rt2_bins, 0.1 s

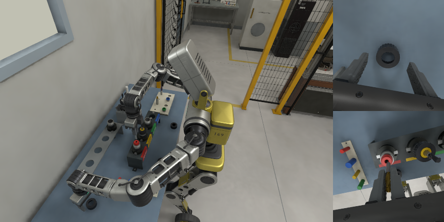R 361 140 257, 0 0 -100, -3 -100 0, 9. L 504 449 52, 0 0 -100, 23 97 0, 74. Base. Camera 84 749 980, 14 -74 -66, -98 -21 3

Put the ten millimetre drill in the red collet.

0 128 129 126 128 128 128 255 128 128 128 128 128 128 83 128 128 128
